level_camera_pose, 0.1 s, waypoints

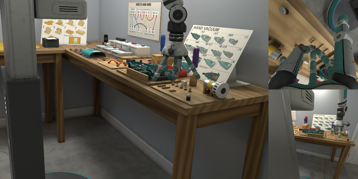R 173 258 1140, 0 100 1, -31 -1 95, 4, tips 0 -9 147, 97 -31 142, 7 9 147, -6 9 147, -100 -33 140. Base. Camera 1179, 1 27 96, 100 -4 0
R543564535500600501469499595004t500500500i500500500m500500500r500500500l500500500 B500500500

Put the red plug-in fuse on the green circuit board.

R540554544498600504508496600000t500508495i503499498m495494496r505493495l499500500 B500499500
